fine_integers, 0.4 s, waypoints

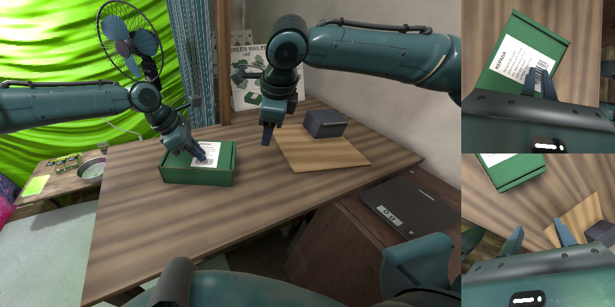R 453 -206 181, 24 -9 -97, 85 -45 25, 60. L 498 -32 99, -2 -50 -87, -100 5 -1, 12. Base. Head -14 41. Camera 111 -21 436, 73 -19 -66, -25 -97 0
45315,-20593,18133,25109,15163,2393,5978,49759,-3237,9893,18722,-19808,5082,1220,0,0,0,-2510,7217

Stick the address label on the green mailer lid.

45277,-20556,18203,25104,15157,2397,5978,53173,3881,14834,18722,-19806,5113,5974,0,-1,1,-2504,7215
